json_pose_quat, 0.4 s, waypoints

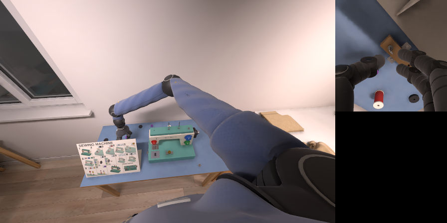R 758 143 853, 2 8 -100, -49 87 6, 20, tips 0 -22 177, 15 20 178, -15 20 178. Base. Head -20 45. Camera 136 -31 1744, 66 -24 -71, -34 -94 0
{"arm": {"position": [0.758, 0.143, 0.853], "rotation": [0.017, -0.254, 0.967, 0.034], "gripper": 0.020, "thumb": [0.000, -0.022, 0.177], "index": [0.015, 0.020, 0.178], "middle": [-0.015, 0.020, 0.178]}, "base": [0.000, 0.000, 0.000], "head": [-0.349, 0.784]}

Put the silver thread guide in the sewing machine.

{"arm": {"position": [0.762, 0.147, 0.812], "rotation": [0.017, -0.249, 0.968, 0.035], "index": [0.015, 0.021, 0.178]}}
